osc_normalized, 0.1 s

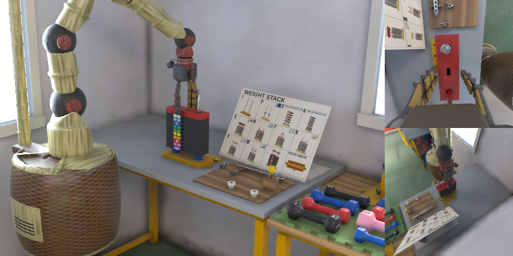R 469 -182 938, 1 -1 -100, -100 5 -1, 68. Base. Camera -1257 -1561 1562, 75 58 -30, 62 -79 1

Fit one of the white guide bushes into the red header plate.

[-0.001, 0.000, 0.070, 0.000, 0.000, 0.000, -0.02, 0.000, 0.000, 0.000]
